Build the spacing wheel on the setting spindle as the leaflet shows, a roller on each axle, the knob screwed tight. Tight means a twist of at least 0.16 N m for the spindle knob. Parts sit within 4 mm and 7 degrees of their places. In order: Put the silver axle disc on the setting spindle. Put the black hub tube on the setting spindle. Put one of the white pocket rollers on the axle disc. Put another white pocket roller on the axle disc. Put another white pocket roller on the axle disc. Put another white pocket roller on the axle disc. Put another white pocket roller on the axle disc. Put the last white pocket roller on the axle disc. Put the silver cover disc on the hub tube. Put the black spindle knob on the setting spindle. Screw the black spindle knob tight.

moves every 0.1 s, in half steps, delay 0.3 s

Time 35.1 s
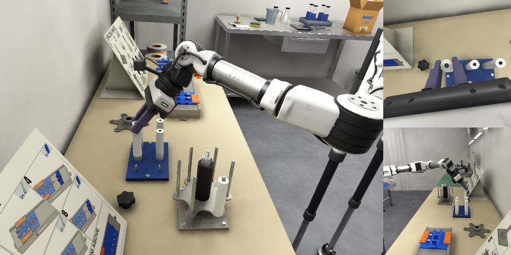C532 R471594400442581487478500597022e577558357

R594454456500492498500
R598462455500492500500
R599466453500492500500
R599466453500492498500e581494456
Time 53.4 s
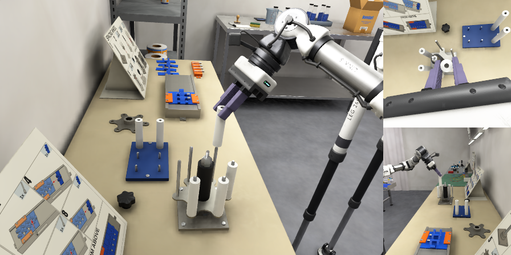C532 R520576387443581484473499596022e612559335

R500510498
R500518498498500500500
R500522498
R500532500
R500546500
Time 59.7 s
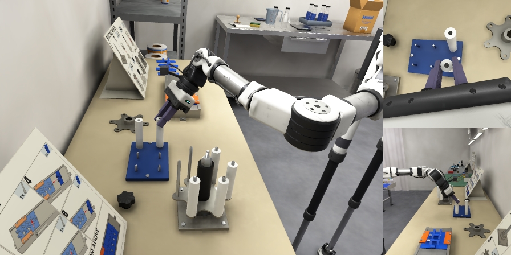C532 R482608432444580479464500593022e565568371

R515416440500482500500
R520436419500476500500e526474467
R525454404500472500500e533484459
R528466399500468500500e533482461
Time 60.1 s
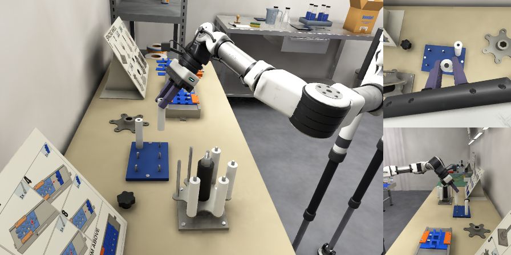C532 R483591426446580475458500591022e567559369

R528468397500468500500e541458460
R528468397500468500500e550434460
R530470397500468500500e552432464
R530470397500468498500
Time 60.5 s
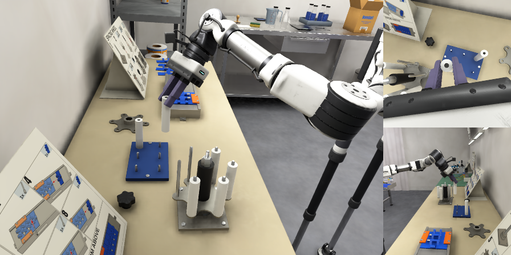C532 R488583406452580465440500580022e574554360

R530470397500468498500
R530470399500468500500e545458477
R527474405498470500500e543454482
R520496433498478500500
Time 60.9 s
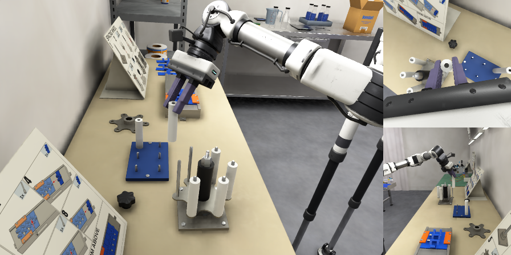C532 R495576383463581454422500563022e583544353

R512520463500488500500
R504524487
hold
hold
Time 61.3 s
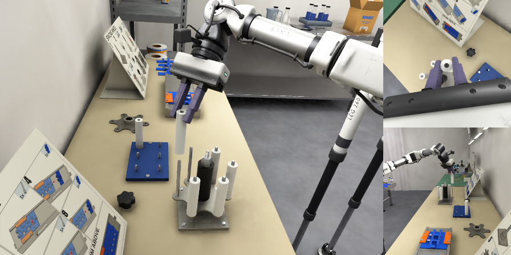C532 R499576371469580449414500552022e590539350

hold
hold
R498506498
R498514498500500498500
R500520498
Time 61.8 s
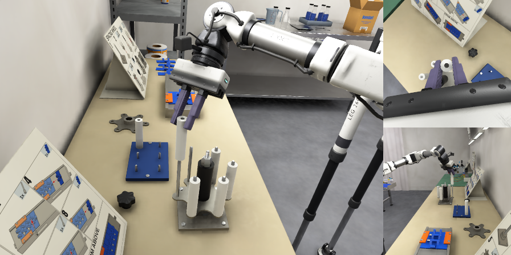C532 R499577371469580449414500552022e590540350

R500524500
R500540500
R500556500
R500568500
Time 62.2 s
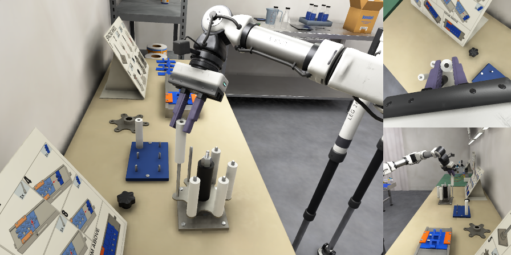C532 R499580370470580449414501552022e590542349

R500572500
R500576500
R500574500
R500560500
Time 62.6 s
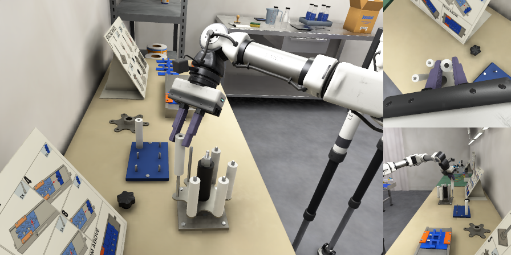C532 R499593370470580449414501552022e589547348

R500544500
R500524500
hold
hold
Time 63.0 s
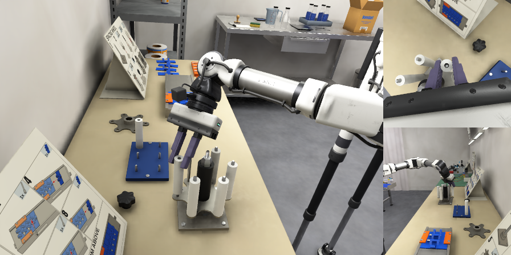C532 R499605370470580449414501552022e589554347

hold
hold
R500502500500500500514
hold
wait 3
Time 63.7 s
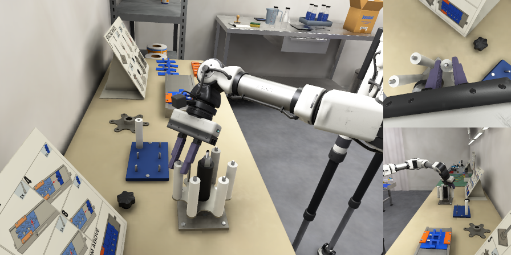C532 R499606370470580449414501552022e588554347

hold
R500484502
R499454504
R488434523500508500500
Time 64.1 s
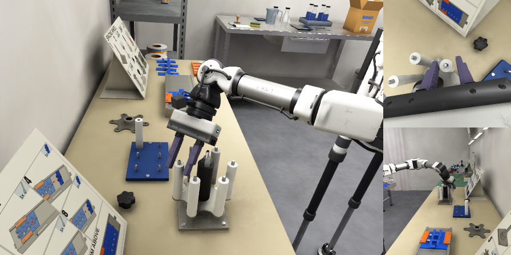C532 R499607370470580449414501552036e588554347

R471434550500520500500
R455458577500532500500
R444484594500536500500
R443504600500538502500
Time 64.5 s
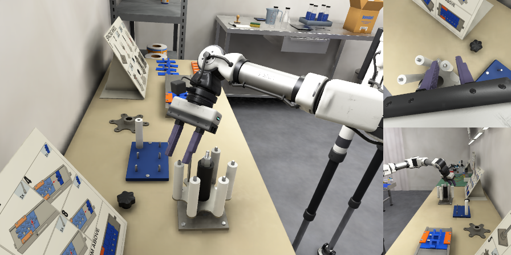C532 R495595377465580452419501559036e587549349

R444512602500540502500
R445512600500540502500
R444510602500540500500
R446510602500540500500
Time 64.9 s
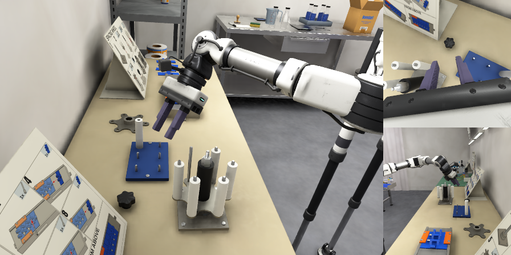C532 R484595397453580463438500578036e578549357

R446512602500540500500
R447516599500540502500
R447520599500540502500
R458530581500532502500
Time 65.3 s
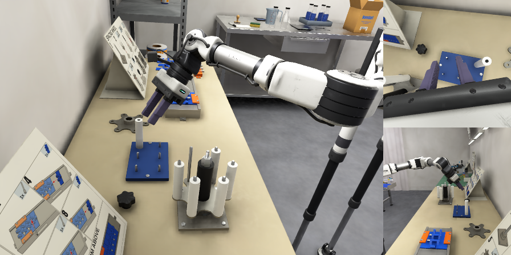C532 R473598417445580477462501592036e569551366

R475542549500518502500
R490540520502508500500
R497522505
hold
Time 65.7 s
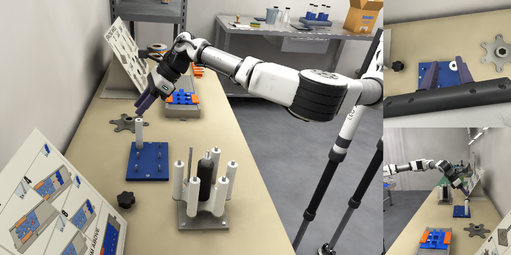C532 R465604431441580487479500598036e563556375

hold
R500518500
R500536498
R500544500
R500538500
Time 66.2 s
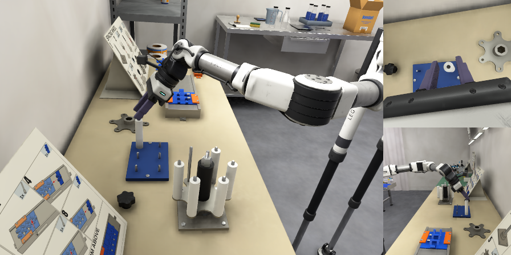C532 R465606432441580488480500598036e563558375

R500524500
hold
hold
R502500500500500502465
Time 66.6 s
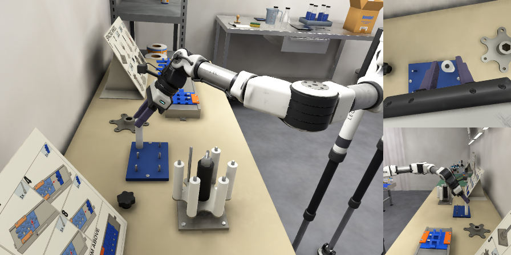C532 R465614432442580488480500598036e563562375

hold
R500500500
hold
hold
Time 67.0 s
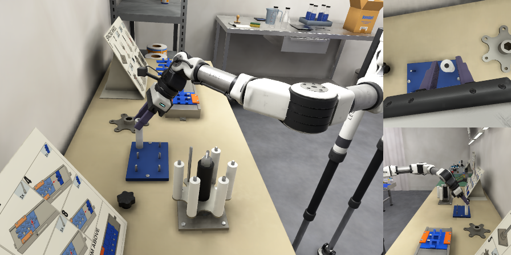C532 R465615432441580488480499598036e563562374

hold
R500494500
R500470500
R502438498
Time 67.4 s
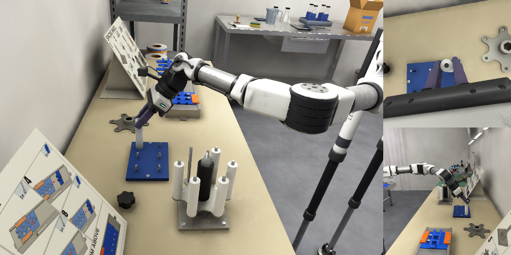C532 R465614432441580488480499598022e563562374

R506408491500498500500
R517394481500496498500
R533400461500490498500
R550418442500486500500
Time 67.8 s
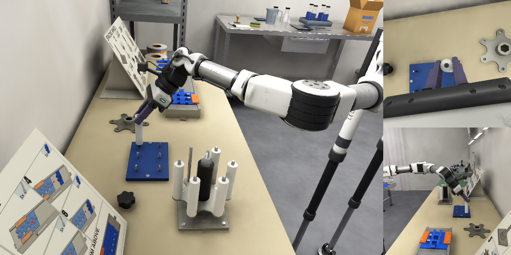C532 R465607431441580488480499598022e563557374

R563440423500482500500
R570454416500480500500
R573464413500478498500
R575466411500476498500
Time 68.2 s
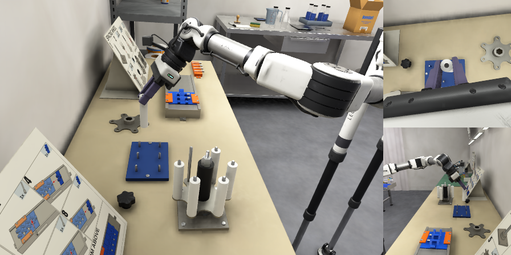C532 R475586420442580483471499596022e571547366

R575468411500476498500
R577468409500476498500
R575468411500478498500
R572472416500480500500
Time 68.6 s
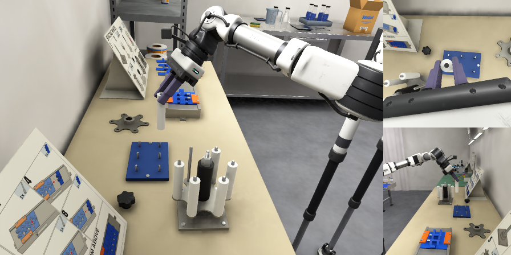C532 R489579403446580475457499590022e584542354

R554494439500484500500
R532516462500490498500
R511522484
R503512495500498500500
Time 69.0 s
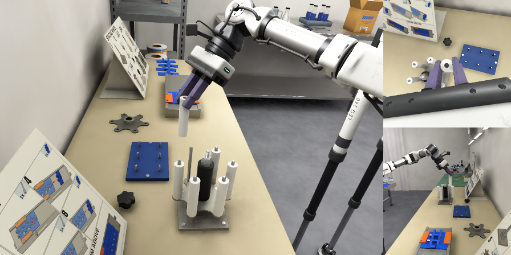C532 R503574387449580468445499584022e598540345

hold
hold
hold
R498508498
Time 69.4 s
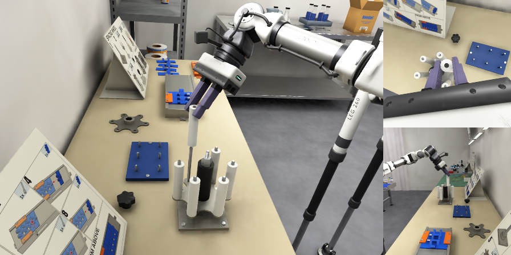C532 R505577385451580466443500582022e599541344

R498514498
R500520498
R500524500
R500538500498500500500
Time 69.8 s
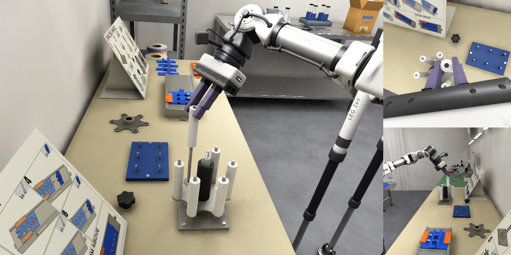C532 R505578385451580467443500582022e599541344

R500554500
R500568500
R500574498
R500576498
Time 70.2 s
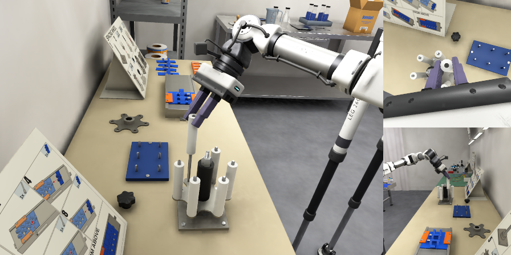C532 R505585385450580466443500582022e598545343

R500574500
R500562500
R500544500
R502524500
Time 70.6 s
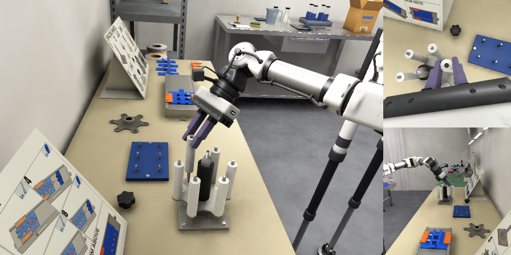C532 R505600385450580466443500582022e598552342

hold
hold
hold
R500502500500500498513
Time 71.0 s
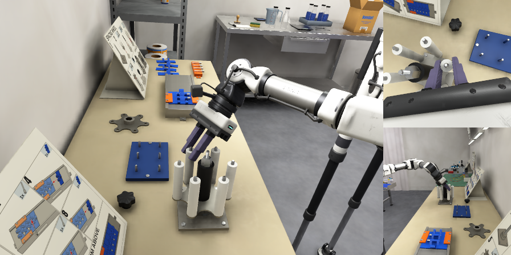C532 R505606385450580466443500582022e598555342

hold
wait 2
R500496500
R498470502
R496444509500502500500
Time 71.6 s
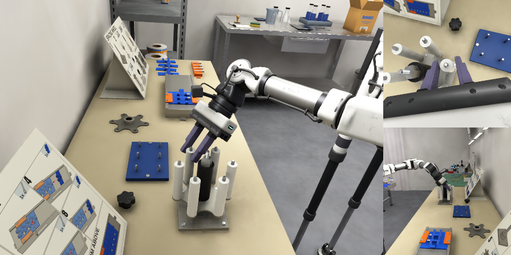C532 R505607385450580466444500583035e597555342

R480436536502508500500
R463450566502514500527
R447480589500518500500
R443506598500518500500
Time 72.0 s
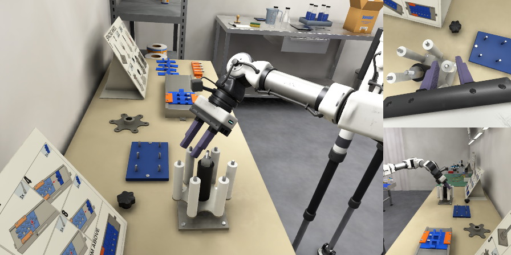C532 R503598387450580467445500584035e596551343

R443522600500520500500
R444522602500520500500
R444522602500522500500
R444520602500520502500
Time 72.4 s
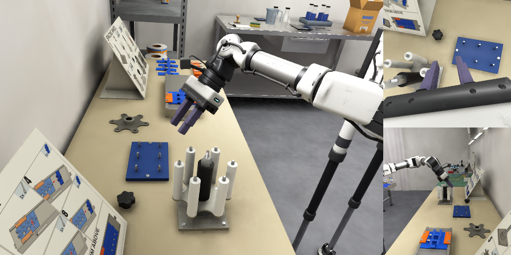C532 R494596404447580473454500589047e582550353

R443520600500520502500
R444522602500522502500
R444522602500522500500
R444522602500522500500
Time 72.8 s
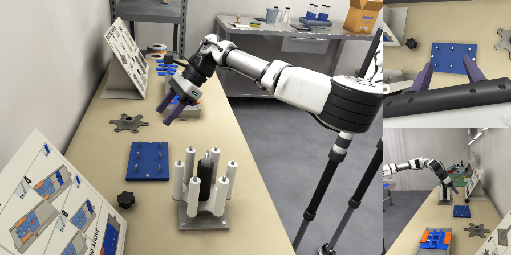C532 R483601424444580480467500595062e569553366

R443520600500520500500
R445522600500520502500
R446522602502520502500
R445524600502520502500
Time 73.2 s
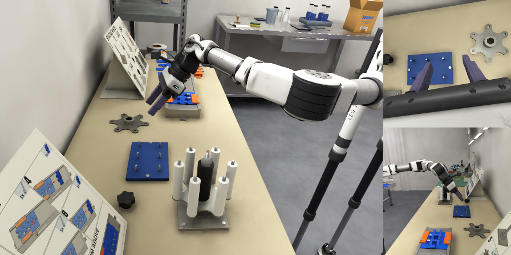C532 R471605445442581489482501598062e559557382

R451538586500518502500
R462552568500514502500
R477558541500510500500
R489554518
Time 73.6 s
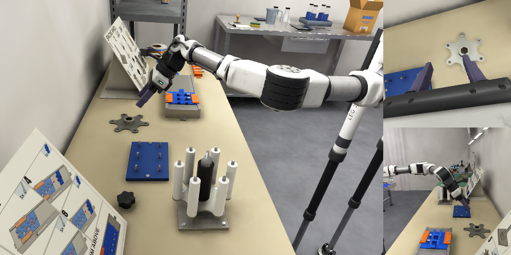C532 R459612467441580498497500600062e553562400

R496534503
hold
hold
R500500500
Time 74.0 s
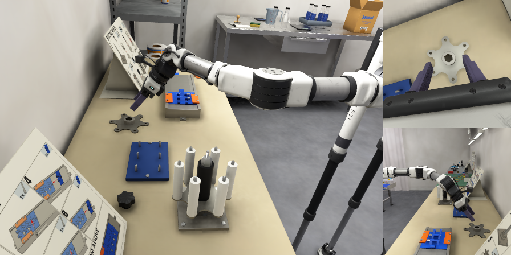C532 R456622472441581500501500600062e551567406

hold
R494510499
R484528499
R473546499
R469554500
